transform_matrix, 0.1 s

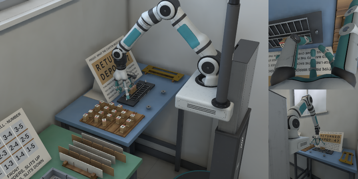R 564 36 79, -7 -3 -100, 90 42 -7, 33, tips 0 -25 146, 110 -36 132, 14 19 146, -15 19 146, -111 -36 131. Base. Camera -391 1678 1220, 41 -76 -51, -88 -47 -1
matrix: -0.422 0.904 -0.066 0.564 0.907 0.421 -0.031 0.036 -0.001 -0.073 -0.997 0.079; gripper: 0.033; thumb: 0.000 -0.025 0.146; index: 0.110 -0.036 0.132; middle: 0.014 0.019 0.146; ring: -0.015 0.019 0.146; little: -0.111 -0.036 0.131
base: 0.000 0.000 0.000

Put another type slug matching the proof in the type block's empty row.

matrix: -0.448 0.893 -0.050 0.568 0.894 0.447 -0.025 0.091 0.000 -0.056 -0.998 0.079; thumb: 0.000 -0.024 0.146; index: 0.112 -0.036 0.130; middle: 0.013 0.019 0.145; ring: -0.013 0.019 0.146; little: -0.112 -0.037 0.130
